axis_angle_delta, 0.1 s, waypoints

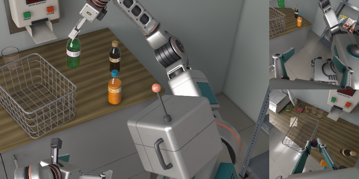R 762 -394 349, 53 10 -84, 18 -98 0, 26. L 435 78 244, -14 -80 -58, -99 7 14, 144. Camera 14 744 1243, 29 -69 -66, -91 -42 4

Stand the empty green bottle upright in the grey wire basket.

right position: 2.5 7.9 2.2; rotation: -0.51 0.67 0.55 0.5; gripper: 2.5
left position: 0.0 0.0 0.0
